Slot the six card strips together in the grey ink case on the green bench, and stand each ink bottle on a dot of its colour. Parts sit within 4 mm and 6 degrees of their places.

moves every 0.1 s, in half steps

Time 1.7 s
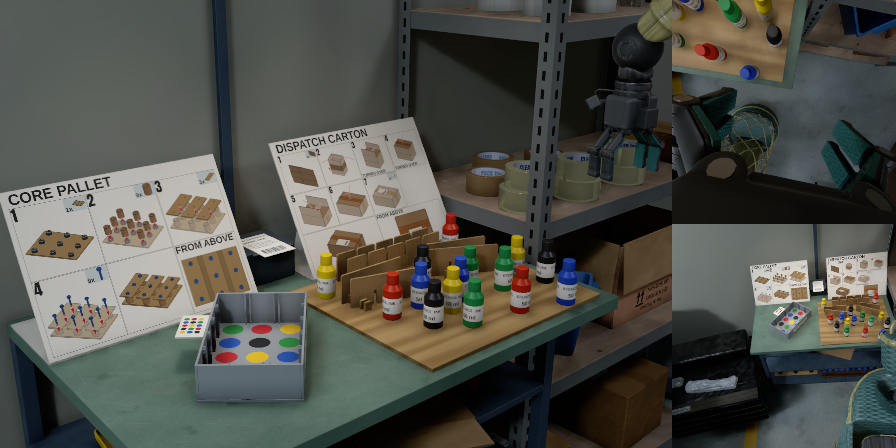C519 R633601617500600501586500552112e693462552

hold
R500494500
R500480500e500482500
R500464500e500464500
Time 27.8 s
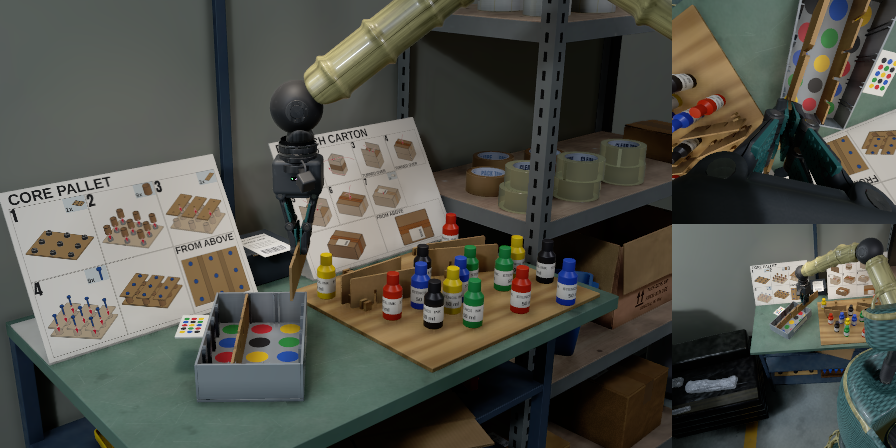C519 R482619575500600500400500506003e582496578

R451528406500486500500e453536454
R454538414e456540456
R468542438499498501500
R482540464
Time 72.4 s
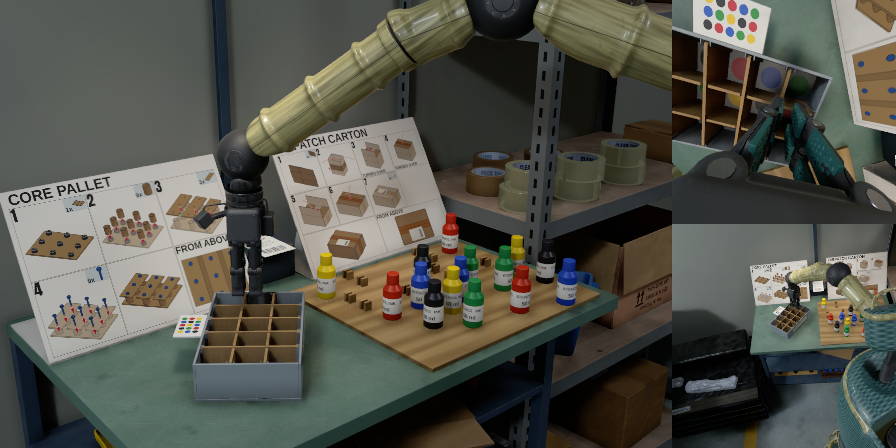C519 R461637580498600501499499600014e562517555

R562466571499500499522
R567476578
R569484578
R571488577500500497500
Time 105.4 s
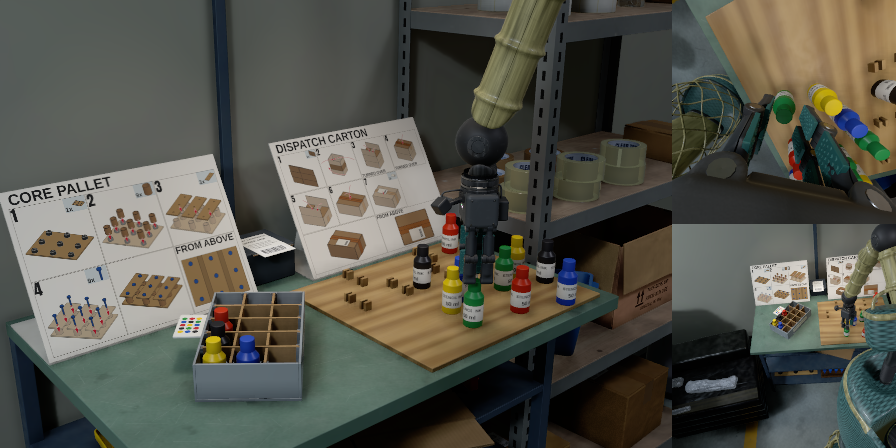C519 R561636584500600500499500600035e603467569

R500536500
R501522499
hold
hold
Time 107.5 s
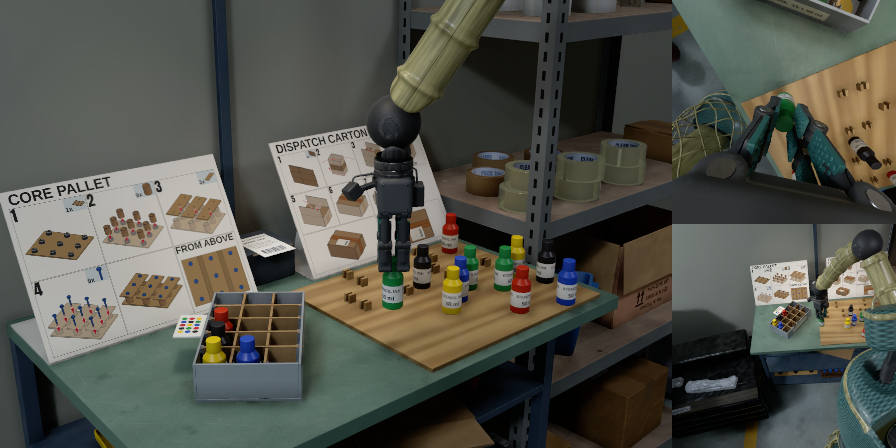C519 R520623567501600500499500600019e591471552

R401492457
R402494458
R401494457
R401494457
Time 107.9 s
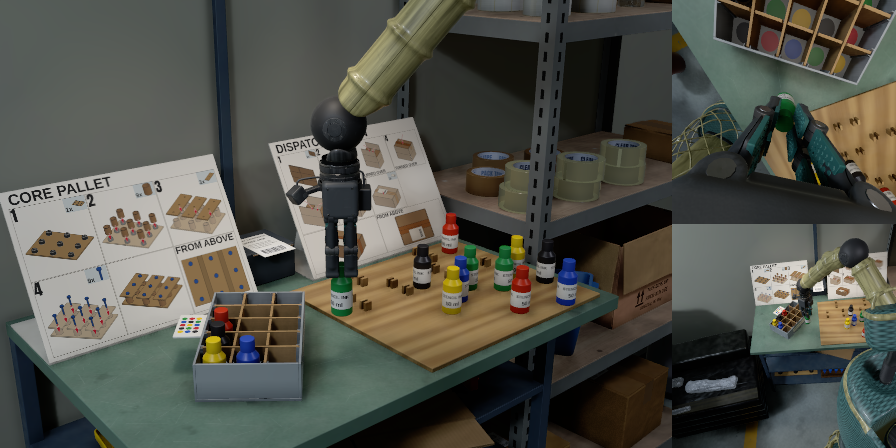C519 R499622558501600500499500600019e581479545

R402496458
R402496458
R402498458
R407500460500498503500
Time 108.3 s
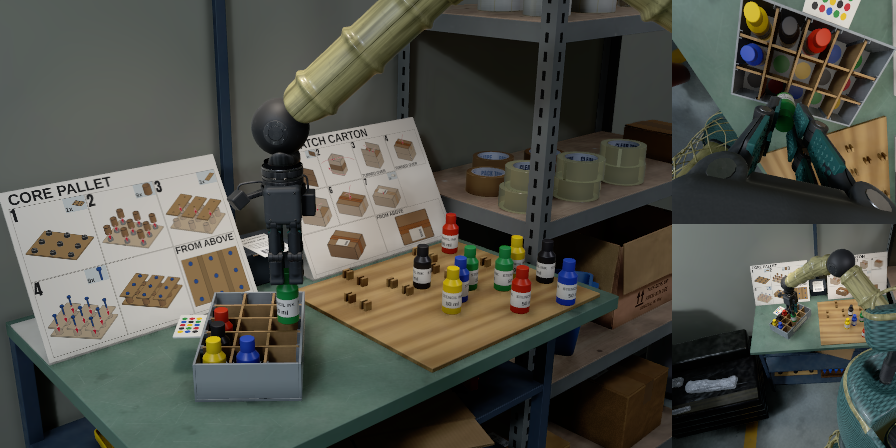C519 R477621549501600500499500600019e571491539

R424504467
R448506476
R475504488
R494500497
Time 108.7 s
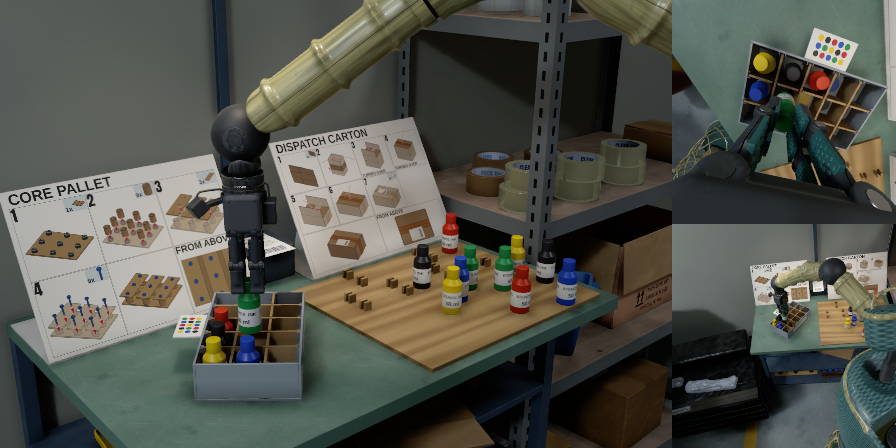C519 R465622544500600500499500600019e565500535

R501500501
hold
R500502500
R503514500
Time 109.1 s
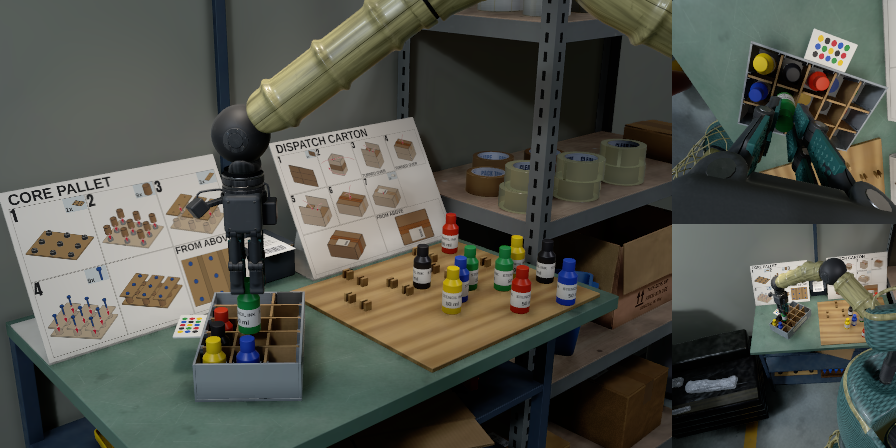C519 R465622544500600500498500600019e565500535

R506530500
R504548498
R500560500
R500560500
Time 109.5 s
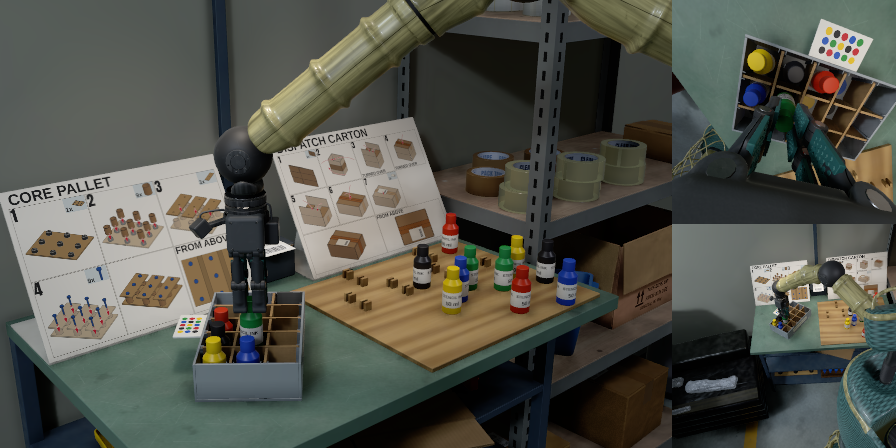C519 R465632544500600500498500600019e563505536

R500552500
R503536500
R503524500500500500516
hold
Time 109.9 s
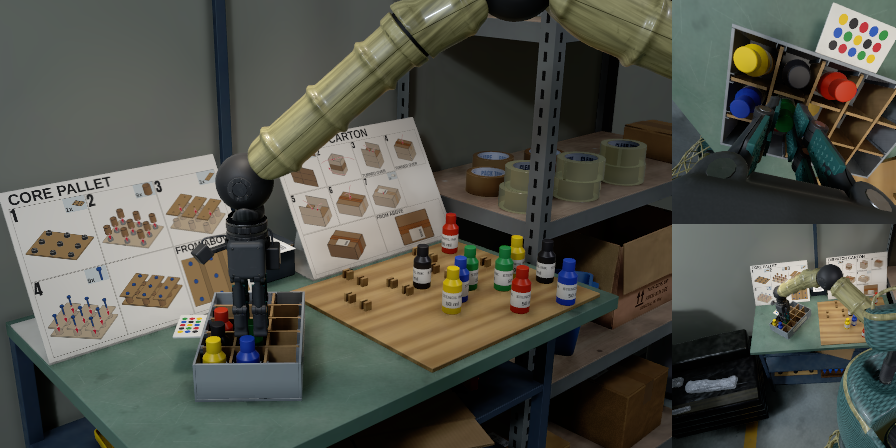C519 R465641544500600500498500600020e560511536

hold
R500500500
hold
hold
hold
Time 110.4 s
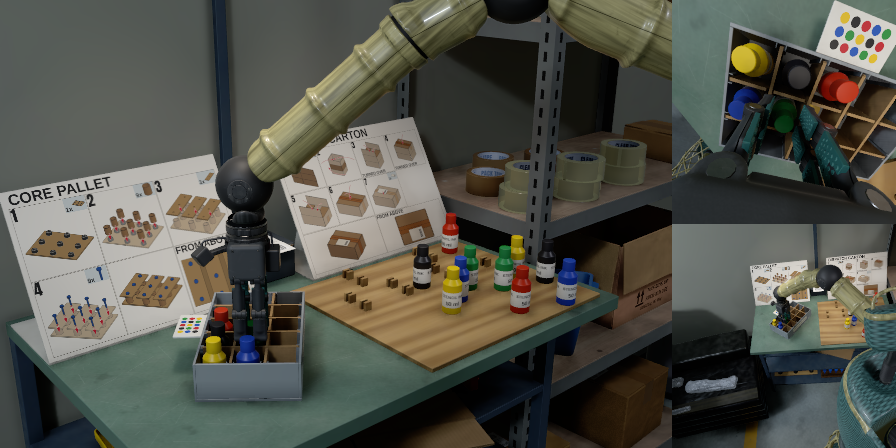C519 R465641544500600500498500600036e560511536

R501478499
R504458501
R517448513
R536452526
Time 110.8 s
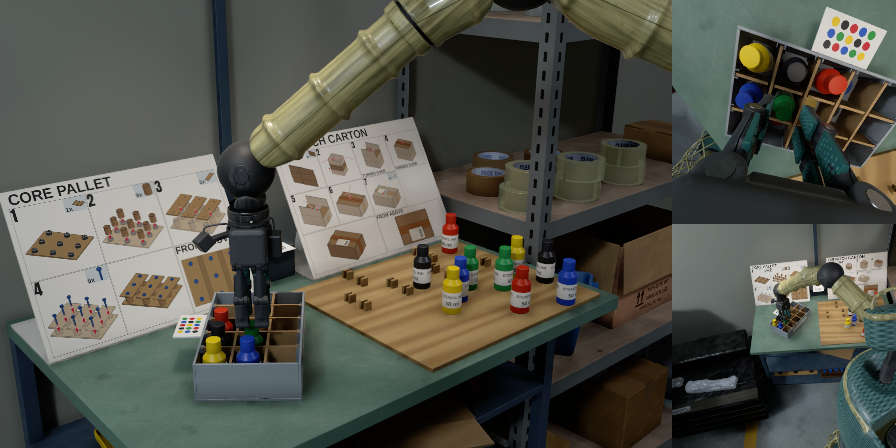C519 R467634545500600500498500600036e563505537

R558464543
R576476557
R584486562500500500500
R586492563
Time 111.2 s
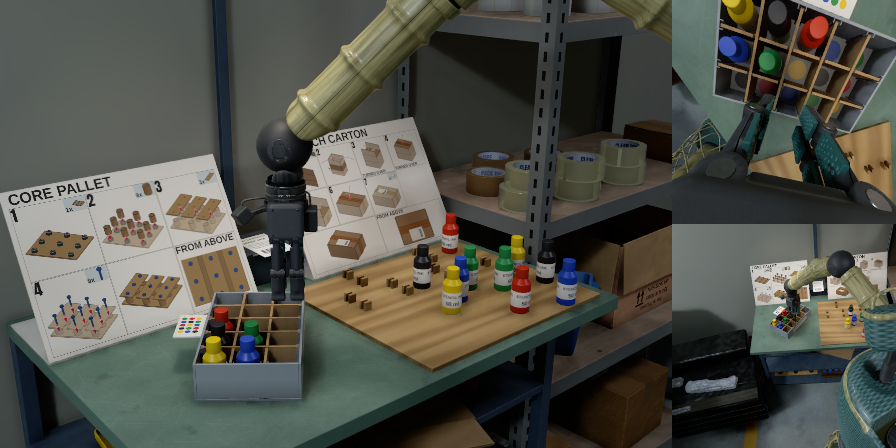C519 R482628556499600500498500600036e571492544

R586494563
R586496563
R586498560
R586500561
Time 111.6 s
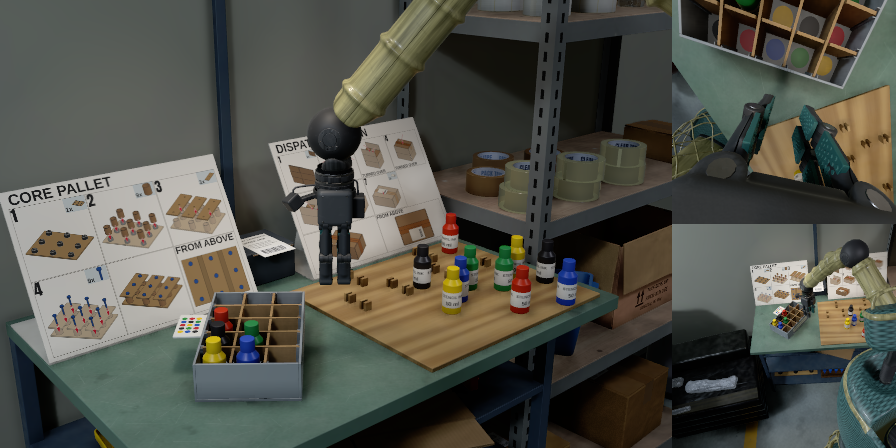C519 R501628570499600500498500600036e581483554

R584500562
R584500562
R586500563
R587500562
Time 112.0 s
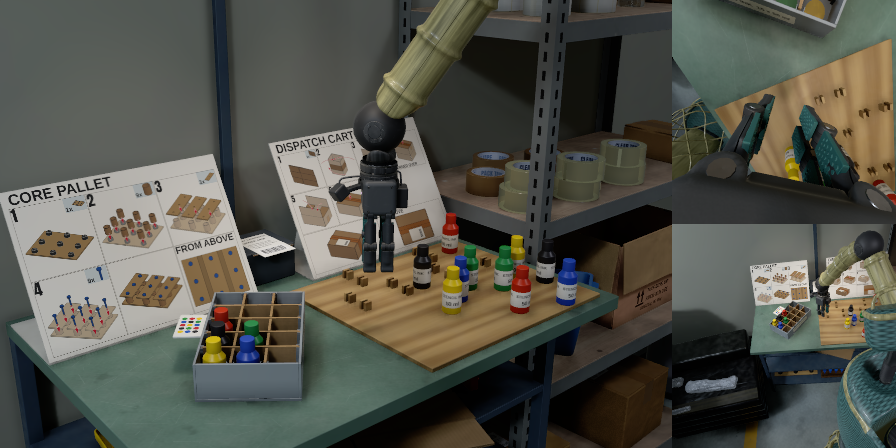C519 R520628583499600500498500600036e591476564

R587500562
R584502562
R583502561
R584502562
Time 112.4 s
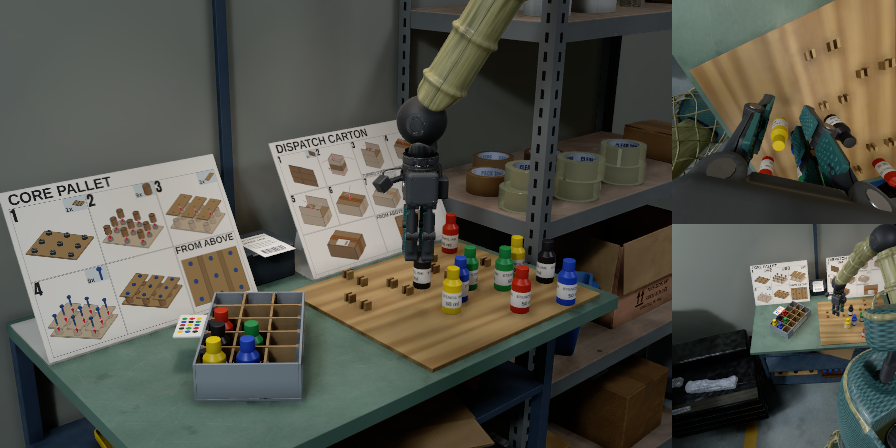C519 R538629597499600500498500600036e601472574

R584504562
R583506558
R564508546
R542510531
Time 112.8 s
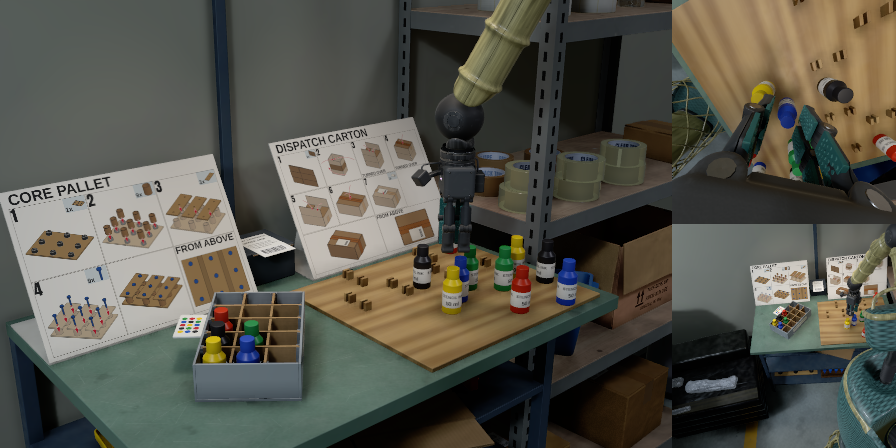C519 R555630609499600500498500600036e611470584

R522508515
hold
hold
hold
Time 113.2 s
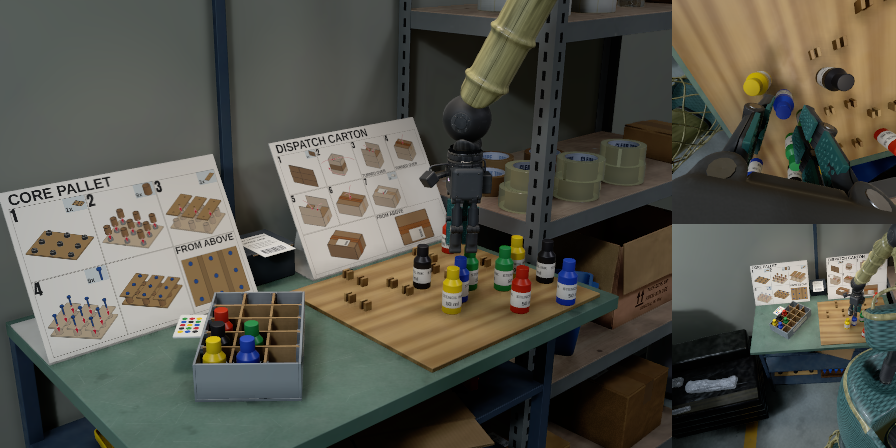C519 R558631611500600500498500600036e612470585

R500518500
R501536499
R501544499
R500536500
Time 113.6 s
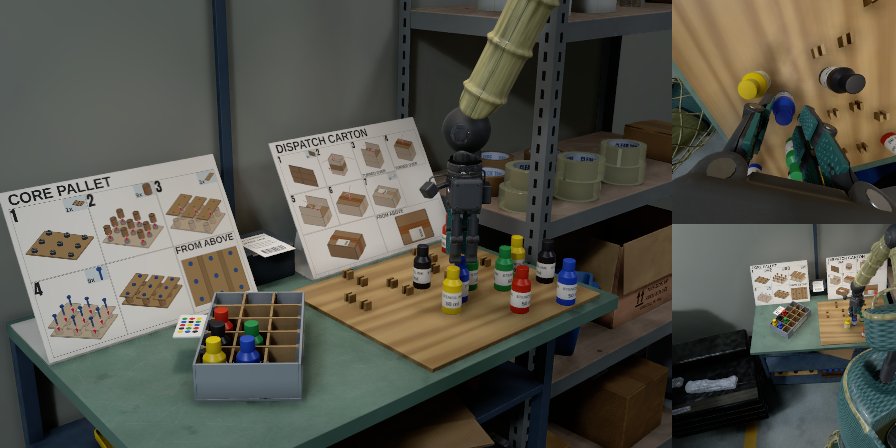C519 R558637611500600500498500600036e609474587

R501520499
R500504497
hold
R499500499500500500479
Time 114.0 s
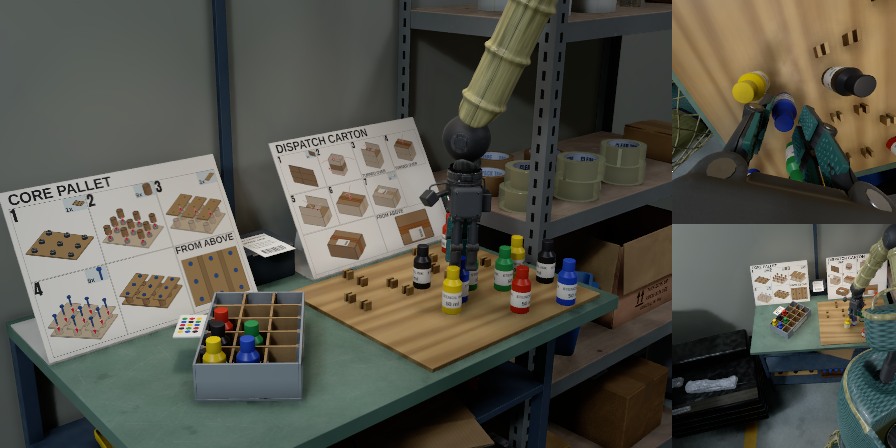C519 R558640611500600500498500600036e607476587

R500500500
hold
hold
R499494499
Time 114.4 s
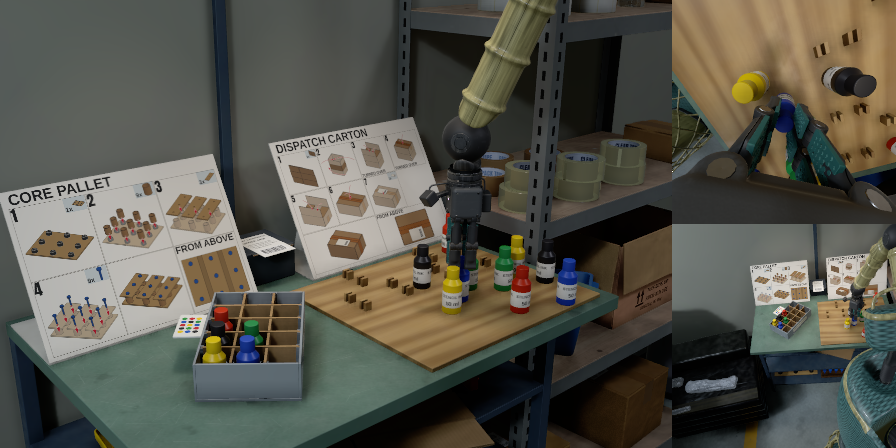C519 R558640611500600500498500600019e607476588

R499476499
R499452499
R499420499
R496398496
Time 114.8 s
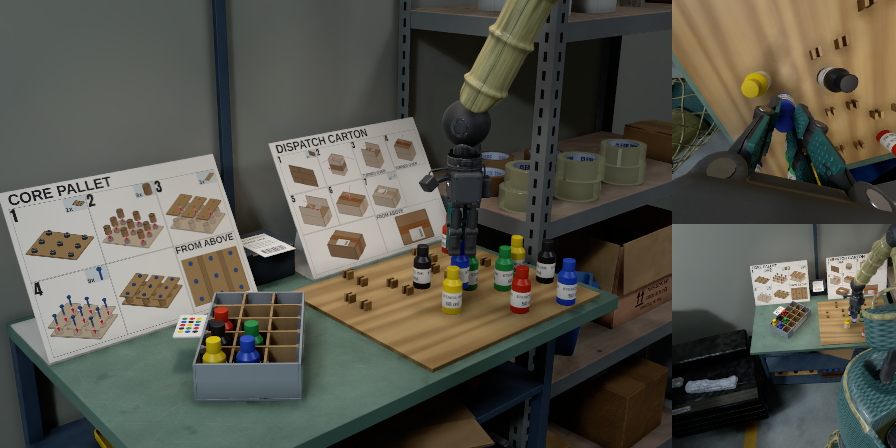C519 R558630611500600500498500600019e613470585

R483394492
R468406487
R445436479
R428470472
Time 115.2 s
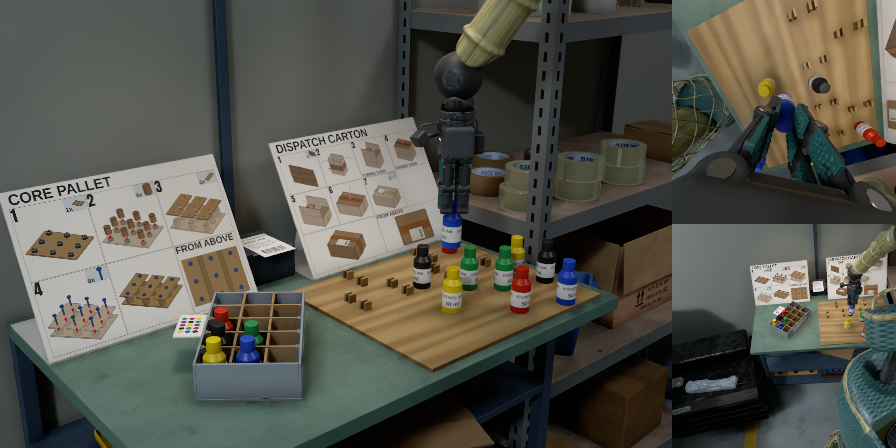C519 R551611608500600500498500600019e620460577

R411496466
R400506461
R397510459
R399510458
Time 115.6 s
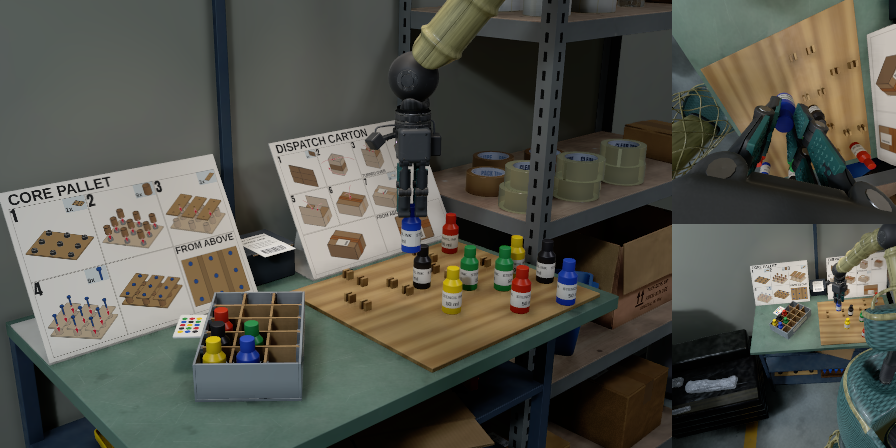C519 R531611601501600500498500600019e606466571

R401510460
R398510460
R398512460
R398512460
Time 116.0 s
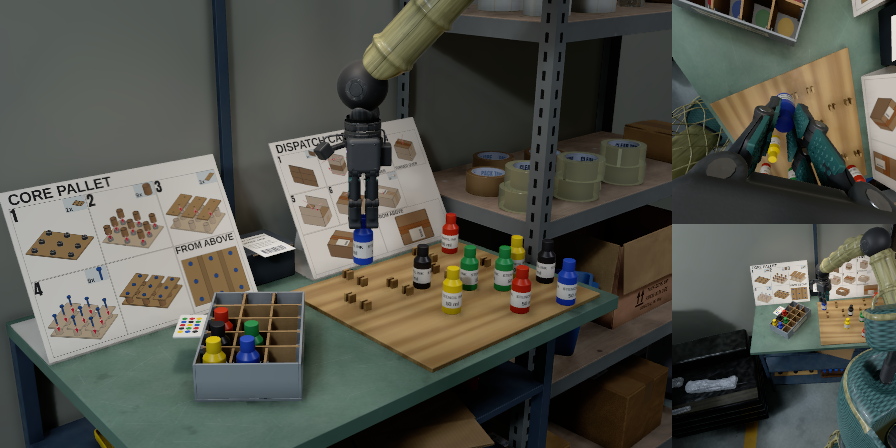C519 R509613592501600500498500600019e592475565

R398510460
R398510460
R398510460
R399510458
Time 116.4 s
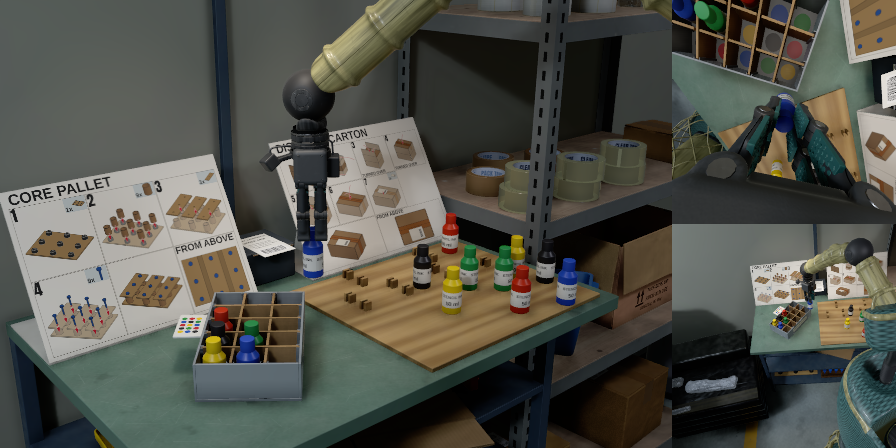C519 R486616583501600500498500600019e579488559

R399512458
R399514461
R399514461
R404516463
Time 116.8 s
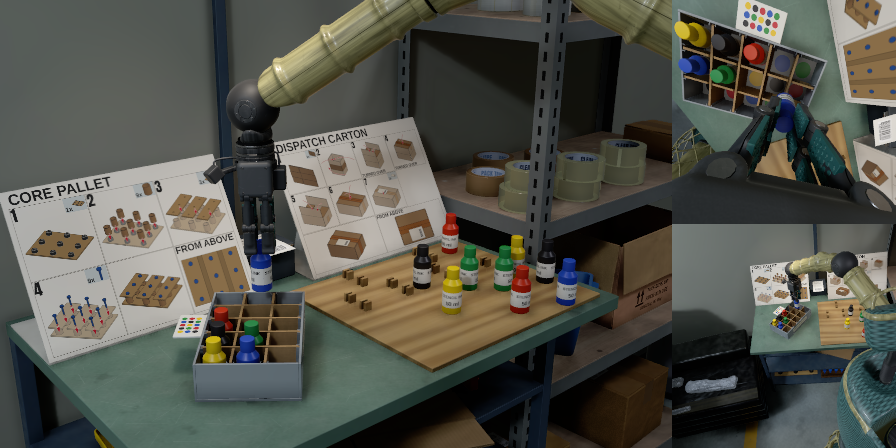C519 R464618575501600500498500600019e567504553

R424518470
R447516478
R474508492
R493502499
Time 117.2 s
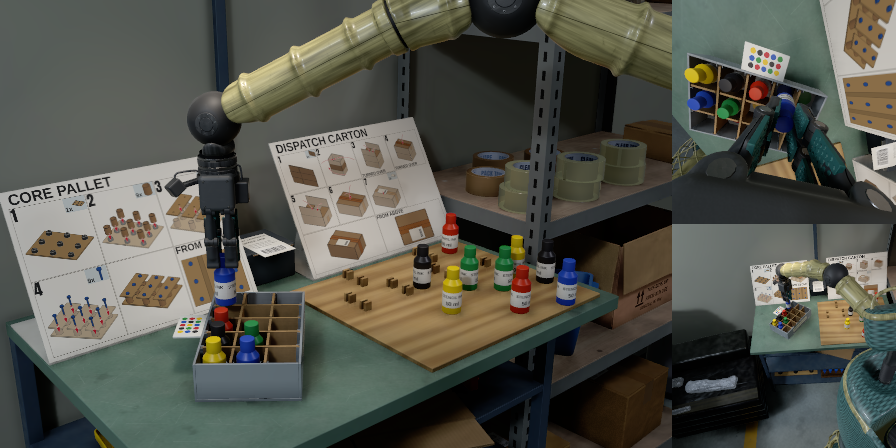C519 R452622570500600500499500600019e560518549

hold
hold
R501514499
R503530500
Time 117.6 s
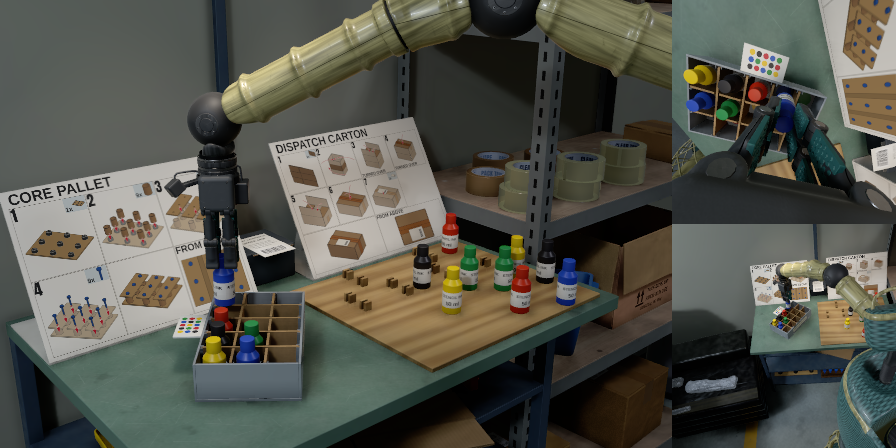C519 R451623570500600500499500600019e560518549

R503550500
R500560500
R500560500
R500550500
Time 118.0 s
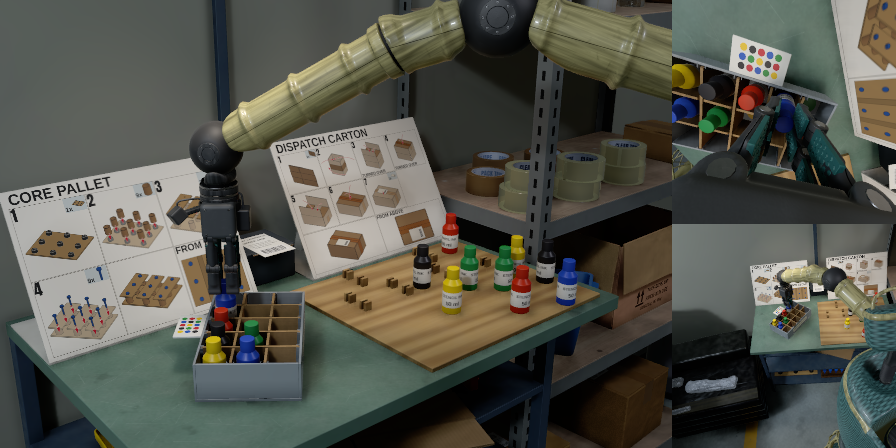C519 R452635570500600500498500600019e558525550

R501536499
R501524499500500503516
R500510500
R501504499500500500500
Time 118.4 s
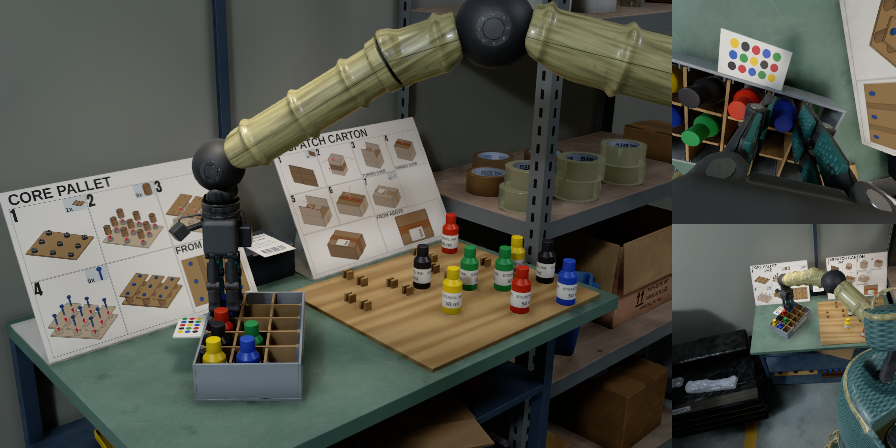C519 R452641570499600500499500600036e557528550

R501500499
hold
hold
R500478500
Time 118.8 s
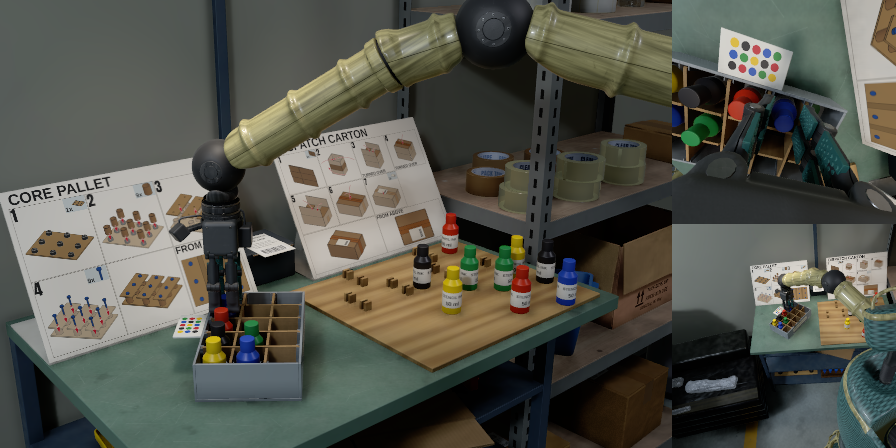C519 R452640570500600500498500600035e557529550

R503456503
R520446513
R543452527
R567464543
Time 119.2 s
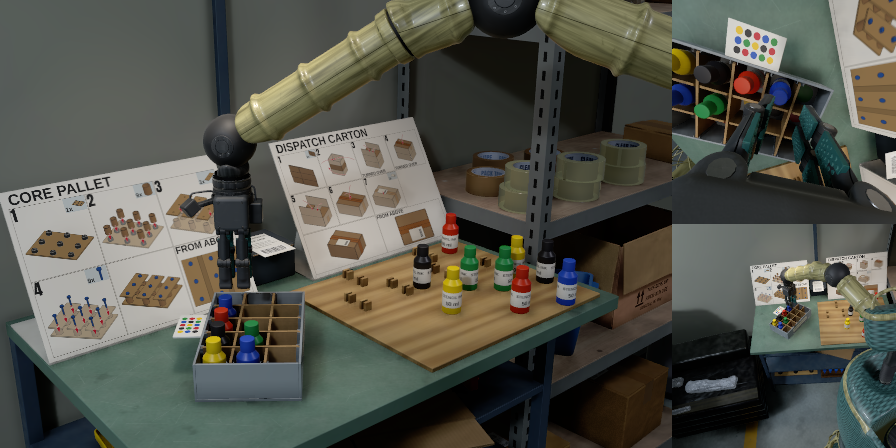C519 R458630574499600501498499600035e561518552

R584478553
R591486560
R593490559
R591494557
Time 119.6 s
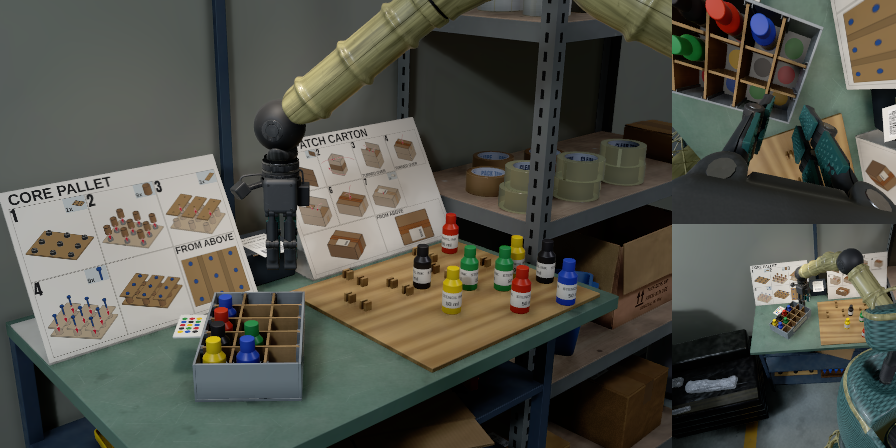C519 R478628587499600500498500600035e571501561

R591498557
R591500560
R591500560
R591500557
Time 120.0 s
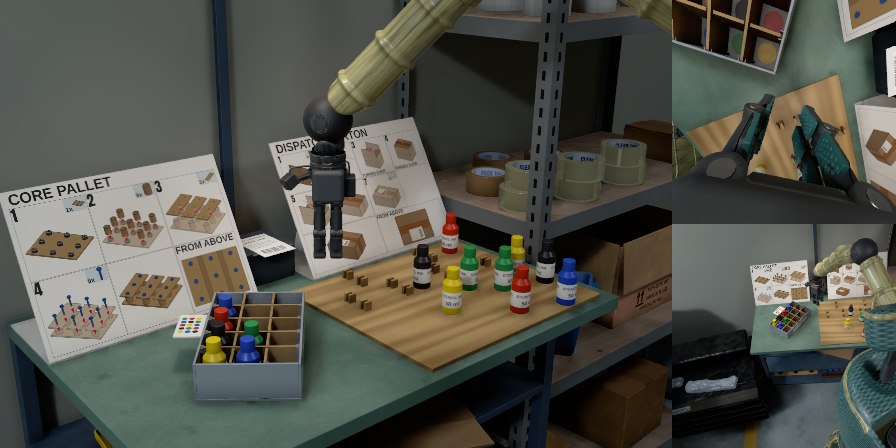C519 R498628600499600500498500600035e581491570

R591500557
R591500557500500497500
R591500560
R591502560
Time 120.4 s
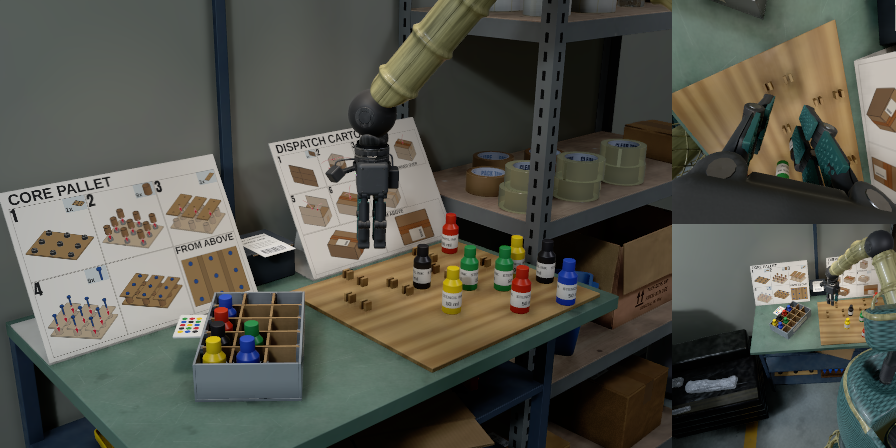C519 R518628613499600500498500600035e592484580

R593502559
R590504556
R586506555
R570510546
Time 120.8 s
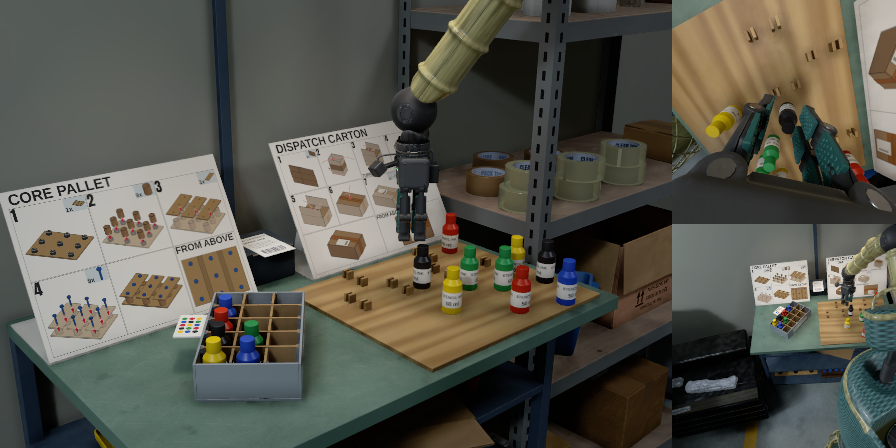C519 R537630625499600500498500600035e604480589

R548510531
R525508515
hold
hold
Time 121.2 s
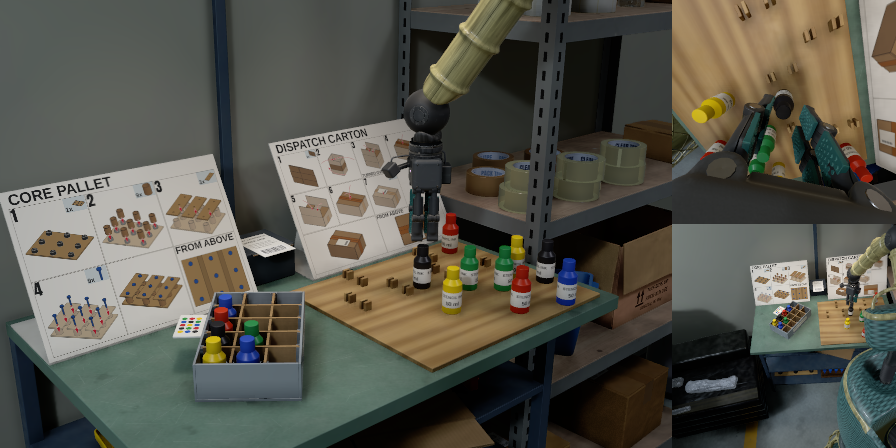C519 R542631628500600500498500600035e608480593

hold
R501518499
R501536499
R500542500
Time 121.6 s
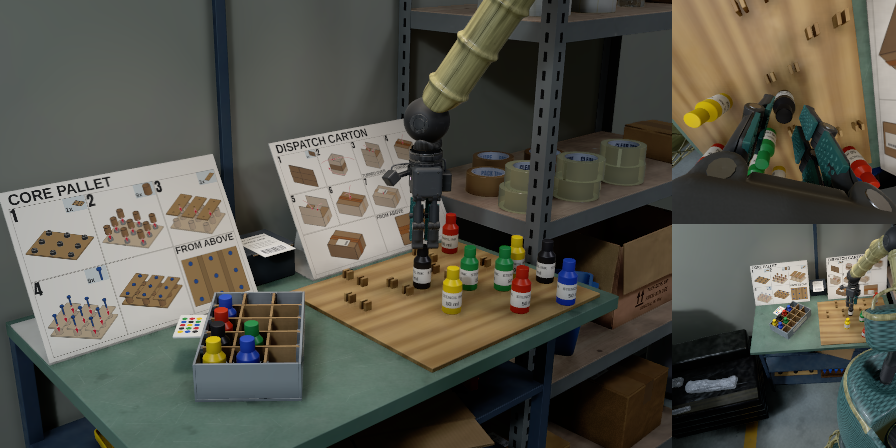C519 R542636628500600500498500600035e606482593

R499534499
R501520499
hold
hold
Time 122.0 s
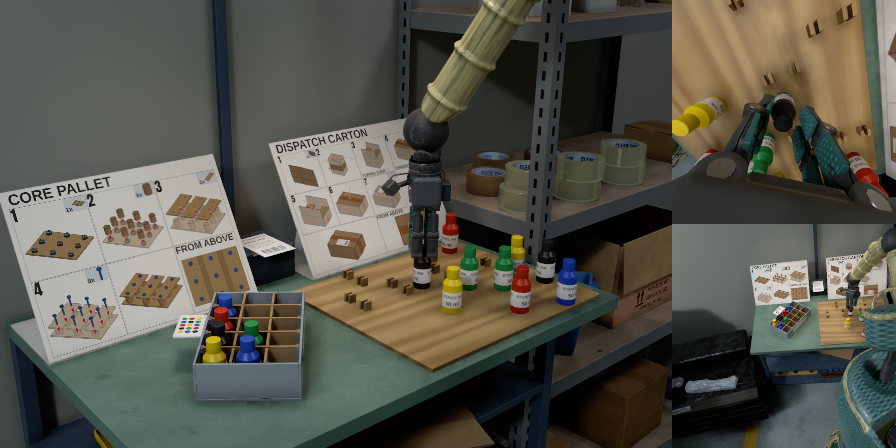C519 R542640628500600500498500600035e604485594

R500498497500500500479
hold
hold
hold
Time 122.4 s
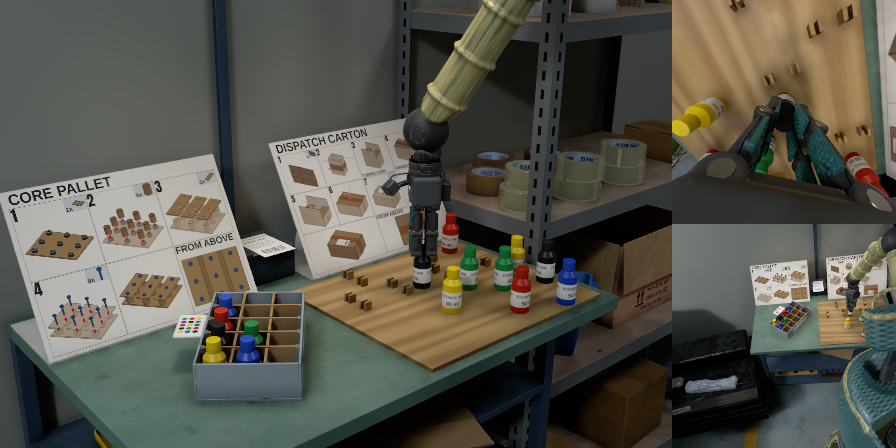C519 R542640627500600500498500600019e604485594

R500496500
R500478500
R498458496
R488448481
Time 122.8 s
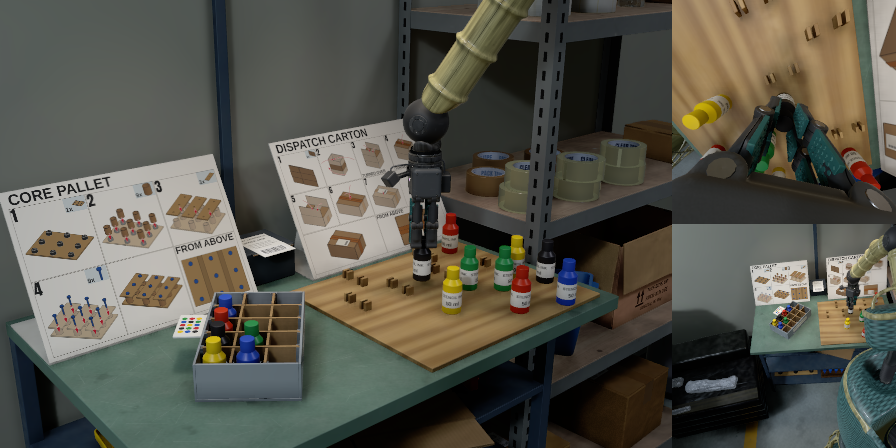C519 R542634627500600500498500600019e605482593

R476448461
R458456436
R446470420
R440480412
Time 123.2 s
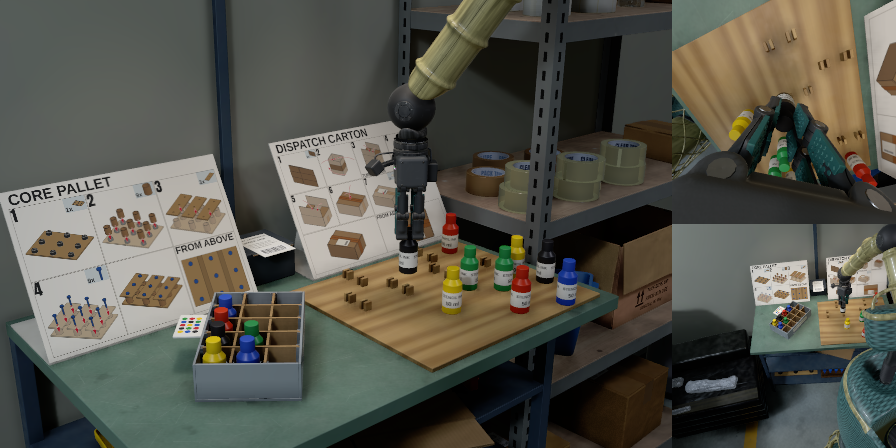C519 R532626613500600500498500600019e603477583

R440484409
R441488410
R440490412
R441492410
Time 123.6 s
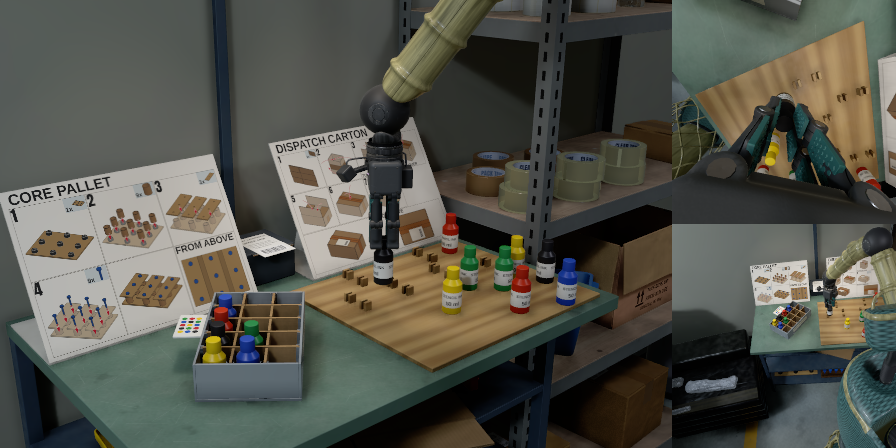C519 R519624594500600500498500600019e594476570

R441494410
R441494410
R441492410
R441492410
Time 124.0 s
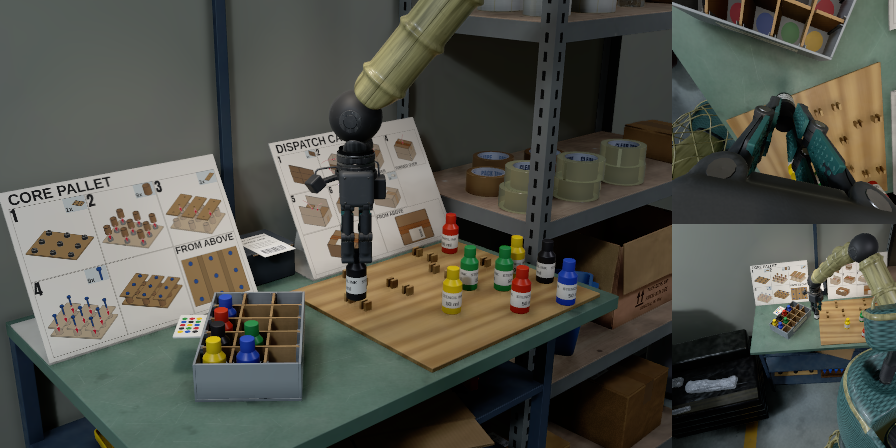C519 R506622574500600500498500600019e587477557

R441492410
R441494410
R440496409
R440496412
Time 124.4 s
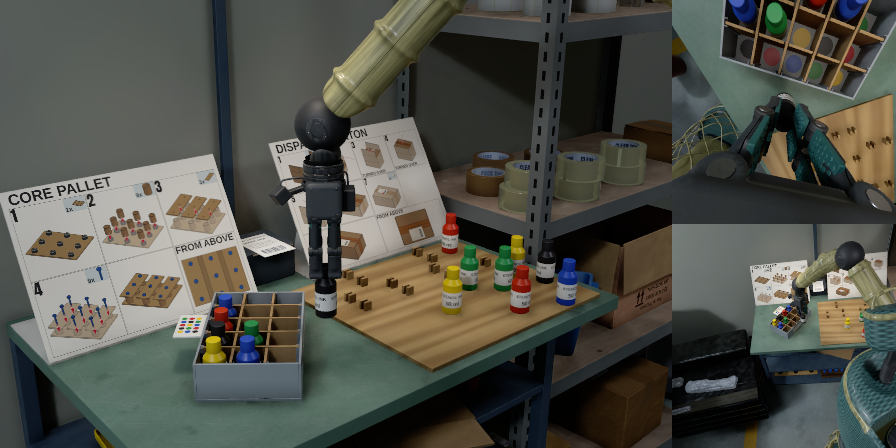C519 R493621554500600500498500600019e580481544

R441496410
R443498412
R444500416
R455504431
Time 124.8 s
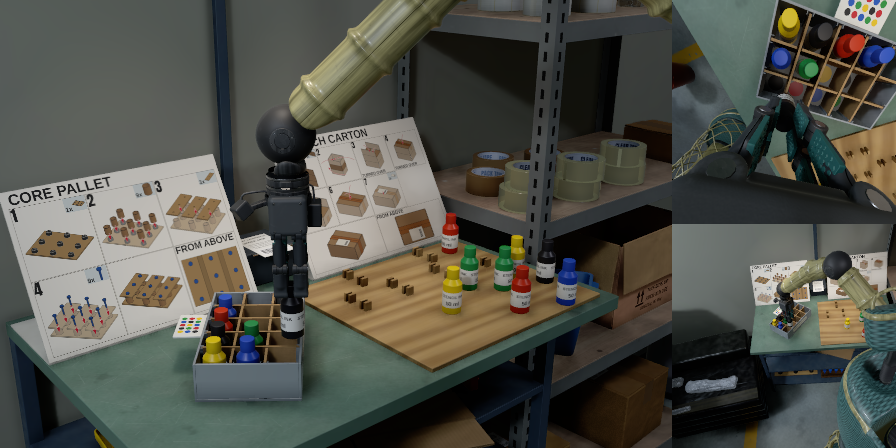C519 R481621536500600500498500600019e573487531

R470508453
R486504476
R495500493
hold
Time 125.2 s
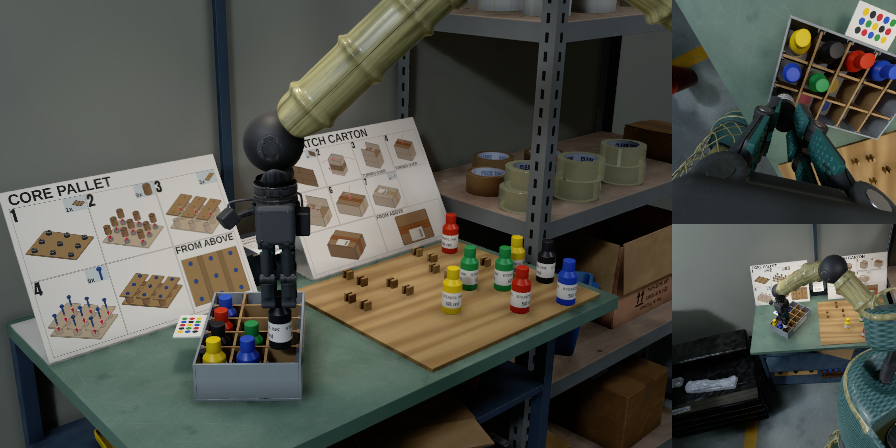C519 R478622531500600500499500600019e571489527

hold
R503514500
R504530498501500501500
R504550498
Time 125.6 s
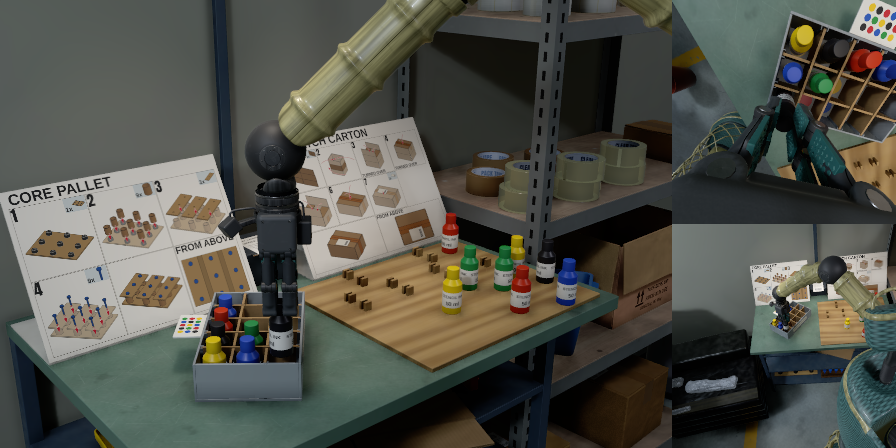C519 R478626531500600501498499600019e570491527

R503560500
R501560501
R500550500
R501536499
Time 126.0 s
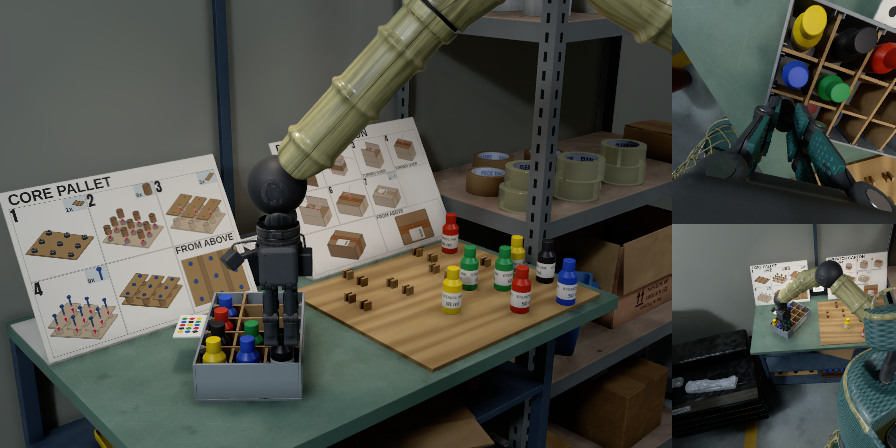C519 R478639531500600500498500600019e566498527

R501524499500500500516
R500510500
hold
hold
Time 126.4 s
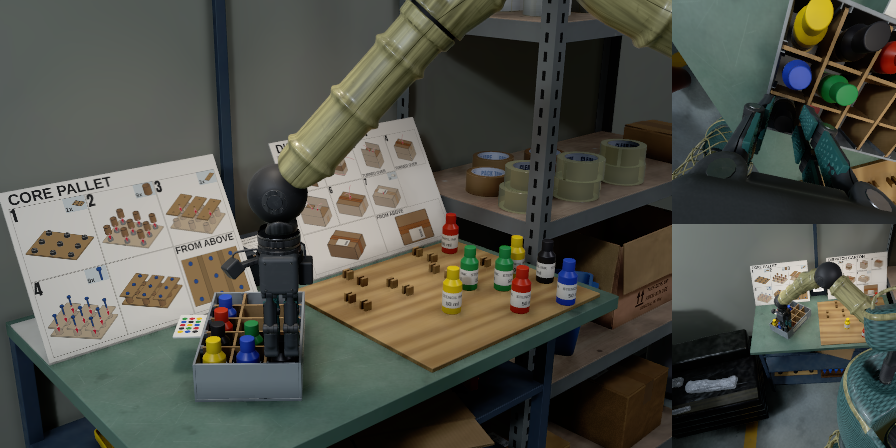C519 R478641531500600500498500600035e564500528

hold
hold
R500478500
R503458503
R516448518
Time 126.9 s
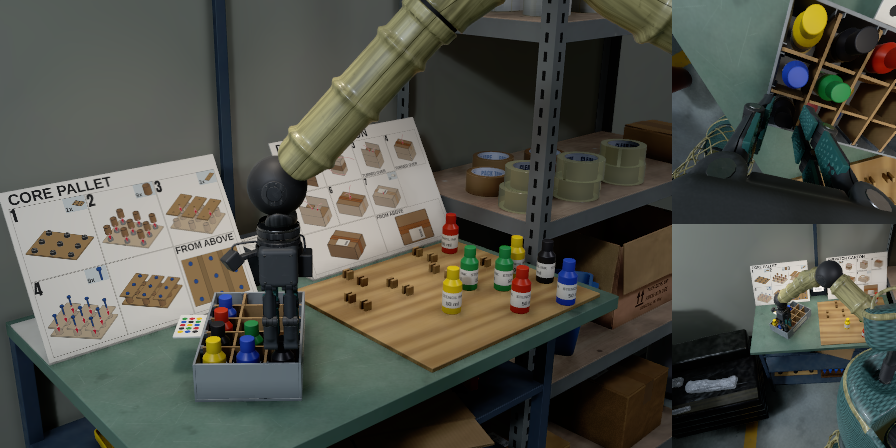C519 R478636531500600501498499600035e566497528

R534454534
R550464558
R566478573
R571486579
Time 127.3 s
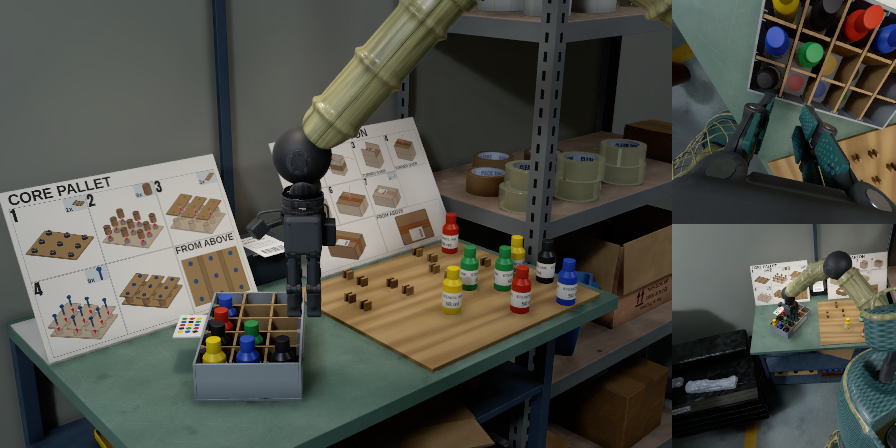C519 R489629543499600500498500600035e573487535

R572492578
R572496578
R572498581
R574498579
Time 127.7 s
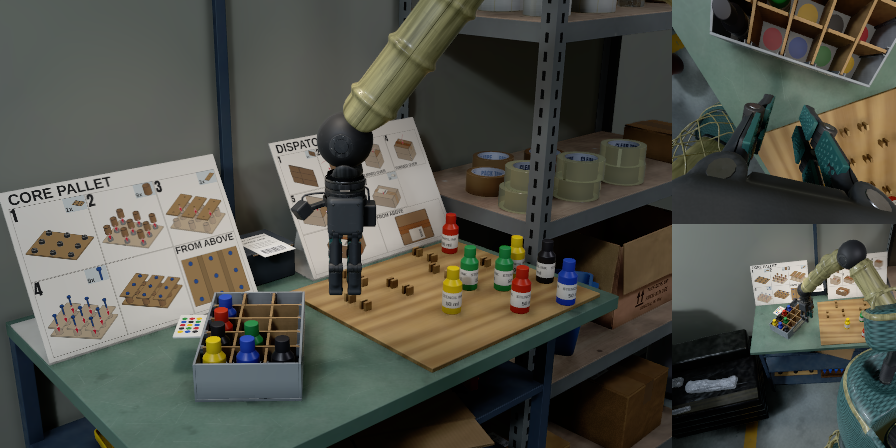C519 R505628560499600500498500600035e582479547

R572498578
R571500577
R571500579
R571500579
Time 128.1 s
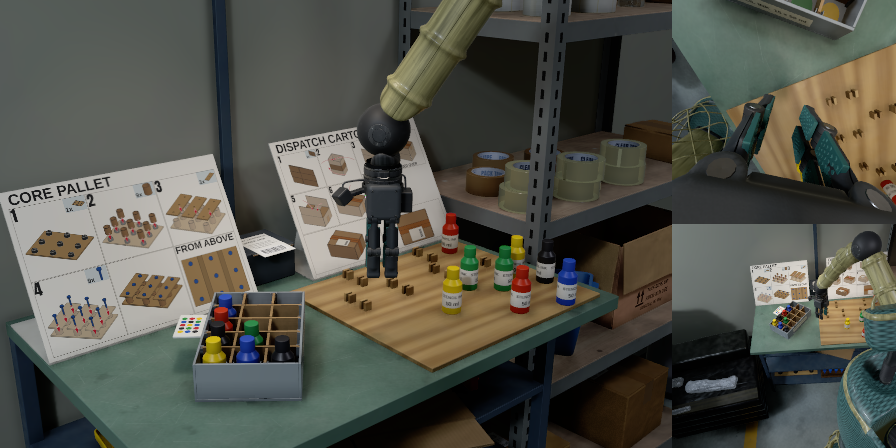C519 R520628577499600500498500600035e590475559

R572500578
R572500578
R572500578
R572502578
